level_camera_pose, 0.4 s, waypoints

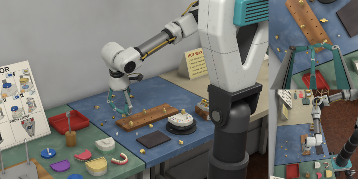R -46 814 1557, 11 95 29, -46 30 -83, 3, tips 0 -2 198, 10 4 198, -10 4 198. Base. Camera 869, 0 42 91, 100 1 0
R489704639511595529454530417003t500500500i500500500m500500500 B500500500

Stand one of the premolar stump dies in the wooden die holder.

R489703640509596525453527416000t500504498i491496497m509496497
